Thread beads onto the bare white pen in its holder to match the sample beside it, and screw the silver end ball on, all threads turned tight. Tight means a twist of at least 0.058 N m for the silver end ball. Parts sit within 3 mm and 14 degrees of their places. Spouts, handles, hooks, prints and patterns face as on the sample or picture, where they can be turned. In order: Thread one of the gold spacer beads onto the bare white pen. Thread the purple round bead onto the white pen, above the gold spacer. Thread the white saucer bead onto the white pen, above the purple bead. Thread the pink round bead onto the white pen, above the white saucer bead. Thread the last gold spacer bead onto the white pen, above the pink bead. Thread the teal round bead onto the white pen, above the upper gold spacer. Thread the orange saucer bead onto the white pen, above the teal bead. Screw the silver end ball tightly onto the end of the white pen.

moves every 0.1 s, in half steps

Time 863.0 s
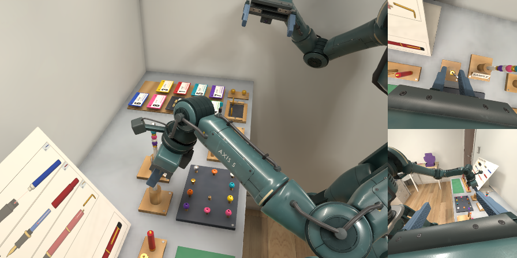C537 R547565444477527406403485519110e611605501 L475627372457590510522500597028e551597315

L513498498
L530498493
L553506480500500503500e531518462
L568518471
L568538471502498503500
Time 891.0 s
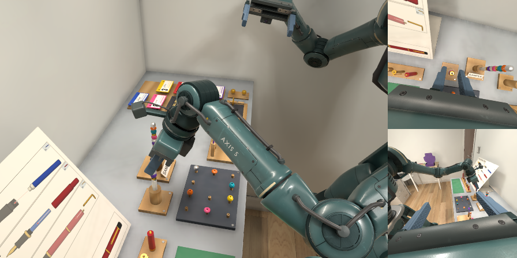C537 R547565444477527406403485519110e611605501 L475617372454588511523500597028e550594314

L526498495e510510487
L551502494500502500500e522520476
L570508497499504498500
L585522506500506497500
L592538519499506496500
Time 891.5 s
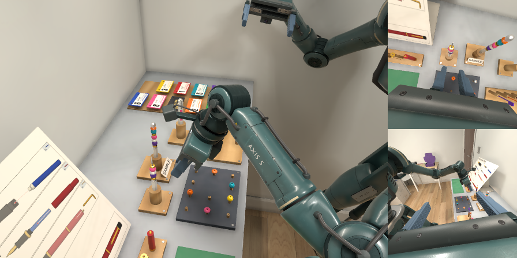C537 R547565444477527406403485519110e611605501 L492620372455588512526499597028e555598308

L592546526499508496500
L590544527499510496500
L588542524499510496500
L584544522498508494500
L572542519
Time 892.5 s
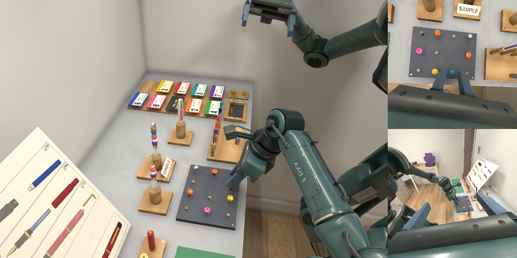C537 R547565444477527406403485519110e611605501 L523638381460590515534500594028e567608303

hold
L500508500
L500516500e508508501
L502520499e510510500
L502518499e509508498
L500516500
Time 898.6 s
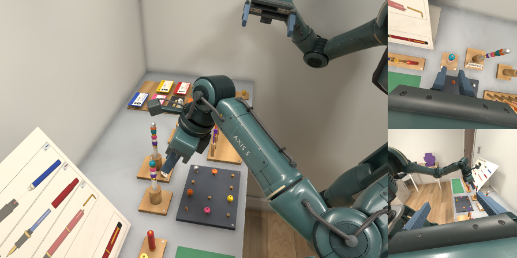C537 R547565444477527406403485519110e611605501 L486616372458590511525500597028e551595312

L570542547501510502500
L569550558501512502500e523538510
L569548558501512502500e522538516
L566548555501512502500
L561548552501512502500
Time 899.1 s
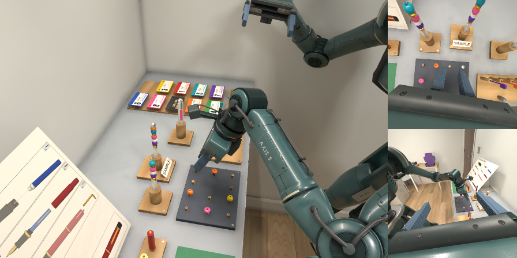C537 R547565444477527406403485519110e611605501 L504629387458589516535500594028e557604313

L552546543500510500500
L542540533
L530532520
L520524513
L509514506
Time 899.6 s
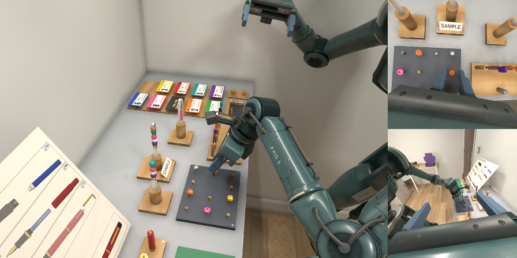C537 R547565444477527406403485519110e611605501 L513638394458589517538500593028e560609316

hold
hold
hold
L499508498
L499516498
L499522498
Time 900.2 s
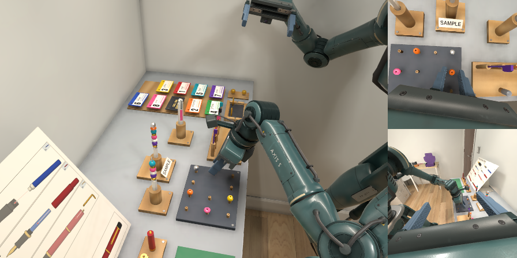C537 R547565444477527406403485519110e611605501 L513640394458589517538500593028e561610316

L497522500
L498520501
L500514500
hold
L500502500
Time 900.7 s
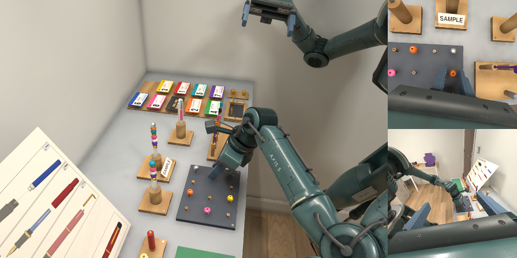C537 R547565444477527406403485519110e611605501 L512644394458589517538500593028e562611316

L500500500501500502472
hold
L500500500500500500500
hold
hold
hold
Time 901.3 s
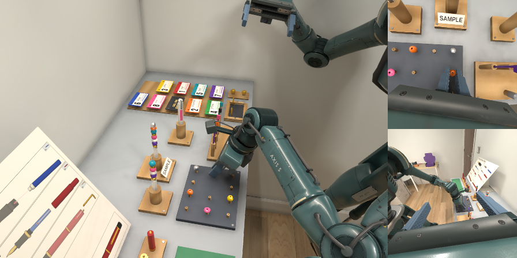C537 R547565444477527406403485519110e611605501 L513644394458589517538500593015e562611315

L500492500
L499480498
L495464496
L491450492e487488502
L476438478500496500500
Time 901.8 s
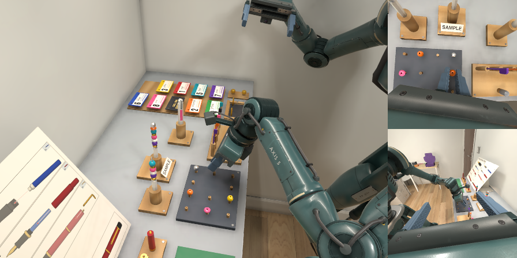C537 R547565444477527406403485519110e611605501 L511635392458589517538500593015e560609315

L461434464500492500500
L447436452500490500500
L442440449500490500500
L439440448500490500500
L438442447500490500500
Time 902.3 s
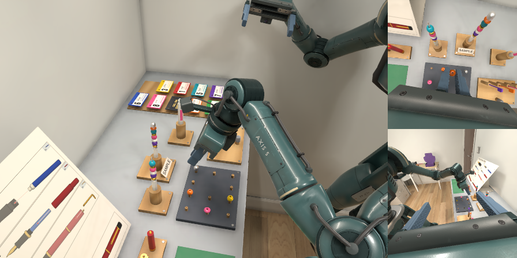C537 R547565444477527406403485519110e611605501 L497619380457589514529499596015e555600312

L437444450500490500500
L436450455500490500500
L439462468498492501500
L444478482
L456490495
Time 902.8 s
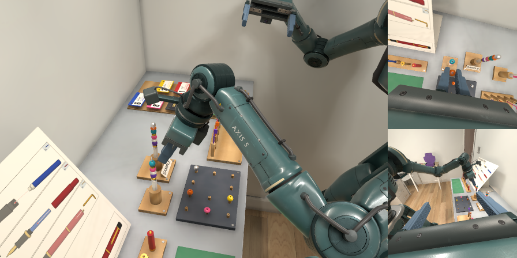C537 R547565444477527406403485519110e611605501 L481609371456589511523500597015e550592312

L468496501
L484500502
hold
hold
hold
L490500503
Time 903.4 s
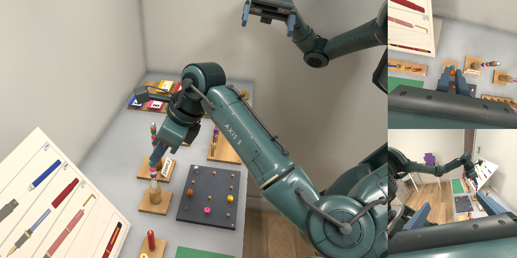C537 R547565444477527406403485519110e611605501 L478609371456589511523500597015e548591314

L484502505
L486502505
L492504503
L496506501
L500510500
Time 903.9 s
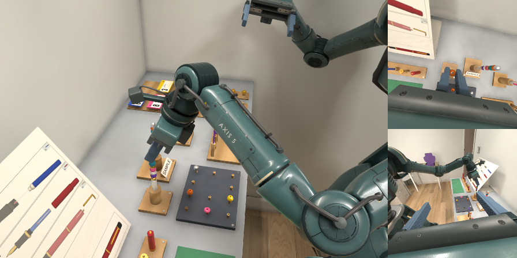C537 R547565444477527406403485519110e611605501 L475609372456589511523500597015e547590316

L502514499
L500514500
L500512500e504510505
L500508500502500499514
hold
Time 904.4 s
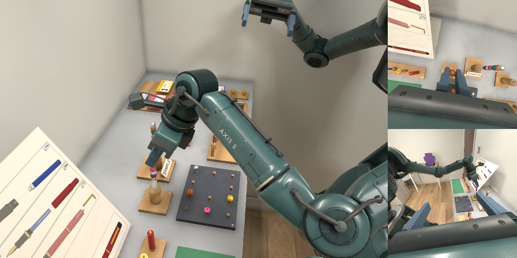C537 R547565444477527406403485519110e611605501 L476612372456589511523499597017e548592316

hold
hold
hold
hold
L513498498
L526496495500498500500
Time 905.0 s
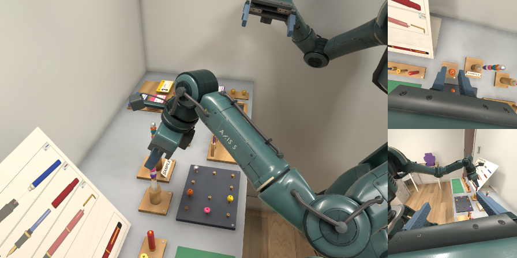C537 R547565444477527406403485519110e611605501 L476612372456589511523499597029e549593315

L540496500500494497500
L545500506501486494500
L541508522503478488500
L534514535504470482500
L530516543503468480500
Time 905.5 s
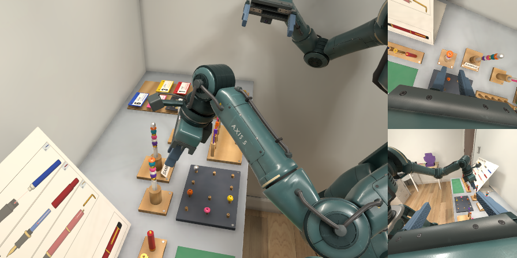C537 R547565444477527406403485519110e611605501 L487614375462592507508496600029e549595318

L530518543503466480500
L530518543504466482500
L528516541504468482500e489494538
L530518540504468482500e483482528
L529518538503466480500e484478525
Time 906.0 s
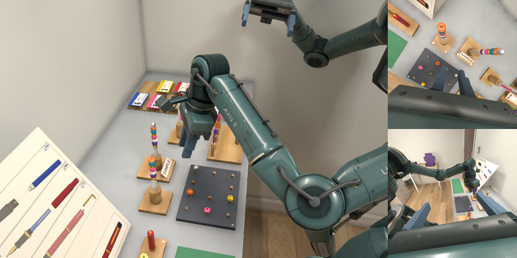C537 R547565444477527406403485519110e611605501 L494618387477597501477494597029e546595329

L528522537503466480500e487480522
L524524535504468482500e489480518
L520534530505470484500e492488513
L517544522504474485500e498498511
L511556514503478488500e506512511
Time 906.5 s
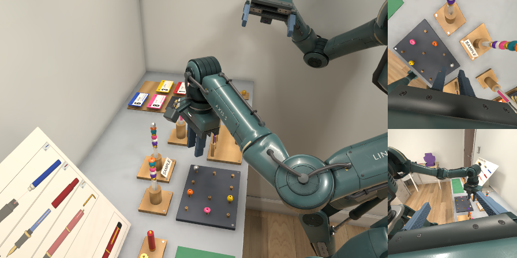C537 R547565444477527406403485519110e611605501 L500626395494600500450497586029e543591334

L507560510503482490500
L502554503502486493500
L501538502502492496500
L500520500500496497500
hold
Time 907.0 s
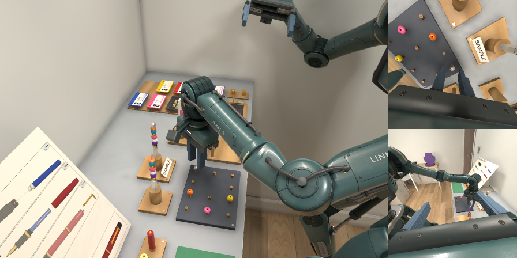C537 R547565444477527406403485519110e611605501 L501638396500600501440499580029e546595336

hold
hold
L500506500
L500514500
L500520500
L500518500
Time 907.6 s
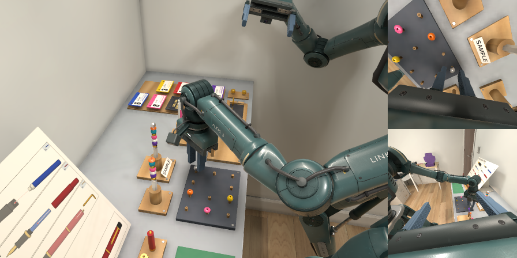C537 R547565444477527406403485519110e611605501 L501641396500600501440499580029e546596336

L500516500
L500512500
L500508500
hold
hold
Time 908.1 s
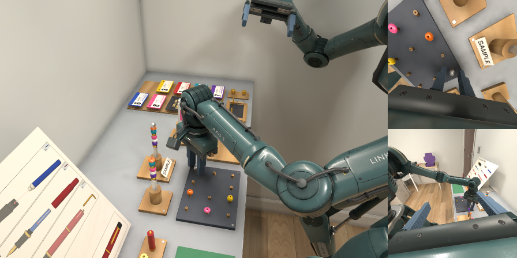C537 R547565444477527406403485519110e611605501 L501643396500600501440499580029e547597336

L500500500500500500471
hold
hold
hold
L500500500
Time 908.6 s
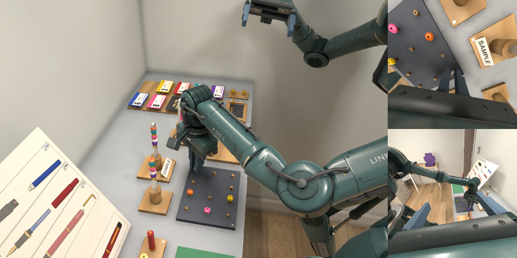C537 R547565444477527406403485519110e611605501 L501643396500600501440499580012e547597336

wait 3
L500492500
L499478498500498500500
L498458497500488500500
L494442495500478500500
L491424492500472500500
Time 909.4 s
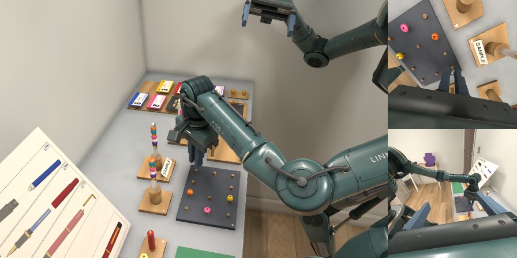C537 R547565444477527406403485519110e611605501 L500635396500600501434499575012e545594336

L490412490500468500500e475452494
L489410488500464500500e472438486
L485416486499464498500e474430485
L480430483499464498500e479432486
L475442476500464500500e484438482
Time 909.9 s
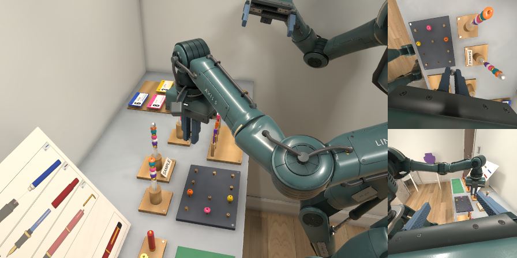C537 R547565444477527406403485519110e611605501 L497614392500600500414499551012e539579333

L470456470500464500500e490450483
L464468465500464500500e492458486
L457482462500464500500e496472491
L453490458500464500500e498484494
L452498456500464500500e499488496
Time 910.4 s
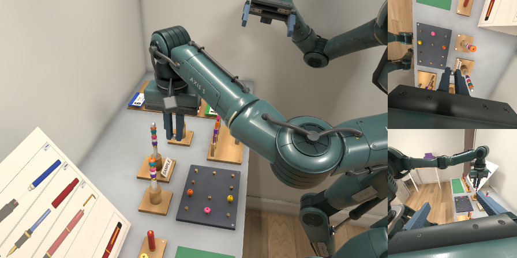C537 R547565444477527406403485519110e611605501 L487606383500600501402500520012e537570329

L451500454498464501500
L452502456498464501500
L458502461500466500500
L470508473501478502500
L480512483500482503500
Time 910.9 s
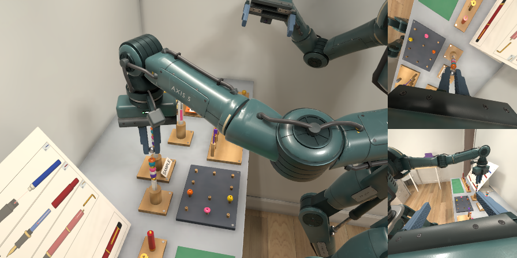C537 R547565444477527406403485519110e611605501 L476607372500600501400500490012e537567330

L491510492498456501500
L499504498500424500500
L501500502500406500500
L500500500500404500500
L500500500500402500500
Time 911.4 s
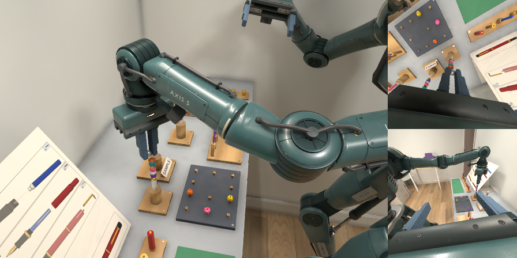C537 R547565444477527406403485519110e611605501 L475608371499600500427500432012e537569331

L500500500500402500500
L501500502500402500500e498500504
L500500500500402500500
L500500500500402500500
L500500500502408499500
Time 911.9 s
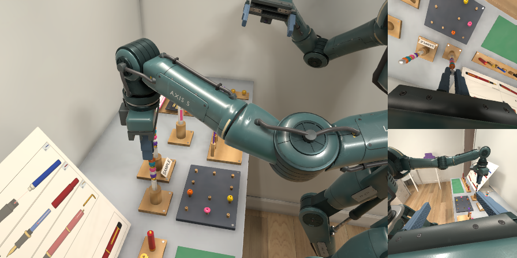C537 R547565444477527406403485519110e611605501 L475608371500600500507500400012e537570332

L500500500500442500500
L500500500
L500500500500498500500
L500500500
hold
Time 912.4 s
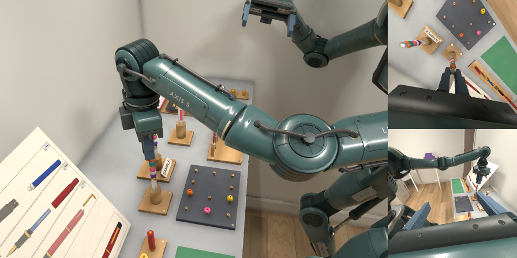C537 R547565444477527406403485519110e611605501 L475608371500600501532501405012e537571333

L504502502
L508502501
L507504502
L503504500
L500506500
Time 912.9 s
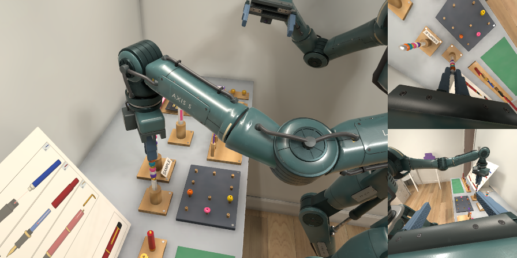C537 R547565444477527406403485519110e611605501 L476609372500600501532501405012e537572332

L500508500500498500500
L500508500
L500506500
hold
L500504500500508500500
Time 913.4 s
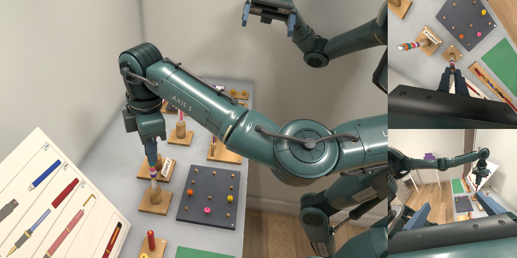C537 R547565444477527406403485519110e611605501 L476610372500600501533501405012e538573332

L500504500500542500500
L500504500502580499500
L500504500502600499500
L500504500500606500500
L500504500501606502500e500490487
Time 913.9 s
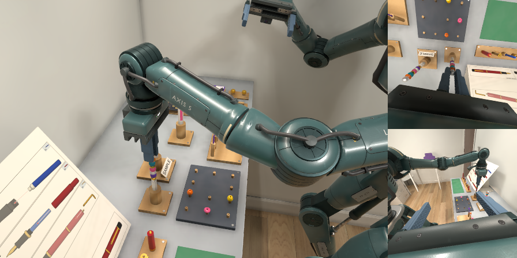C537 R548565444477527406403485519110e611605501 L476610372500600501458500409012e537572331

L500504500500604500500
L500504500500606500500
L500504500500606500500
L500504500500606500500
L500504500500606500500
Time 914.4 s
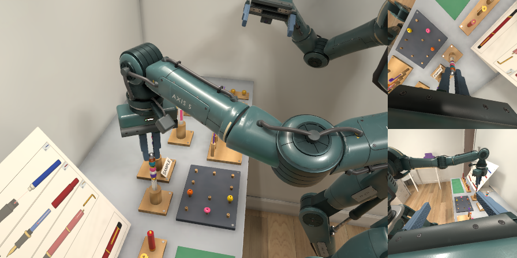C537 R547565444477527406403485519110e611605501 L476610372499600501402500481012e537569330

L500504500500606500500
L499504498500604500500
L499504498500604500500
L500504500500604500500e501488492
L500504500500606500500
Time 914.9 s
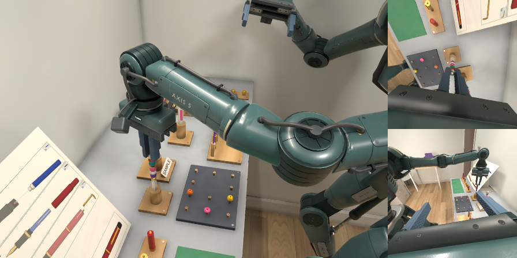C537 R547565444477527406403485519110e611605501 L476610372499600501427499568012e537568329

L500504500500606500500
L500504500500606500500
L500504500500606500500
L500504500500604500500
L500504500500598500500
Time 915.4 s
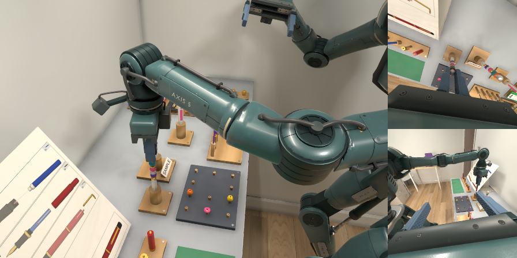C537 R547565444477527406403485519110e611605501 L476610372499600501512499599012e537566329

L500504500500564500500
hold
hold
hold
L499504498500500500510
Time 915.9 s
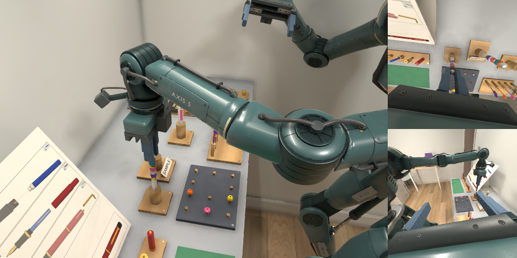C537 R547565444477527406403485519110e611605501 L476610372499600501531499595012e537566328

L499504498500500500509
hold
hold
L501498502500476500500
L500500500500432500500
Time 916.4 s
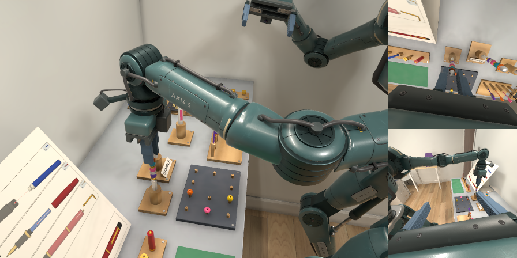C537 R547565444477527406403485519110e611605501 L476610372499600501518499598021e537566328

L500500500500400500500e502502499
L500500500500390500500
L500498500500388500500
L500500500500386500500
L500500500500386500500
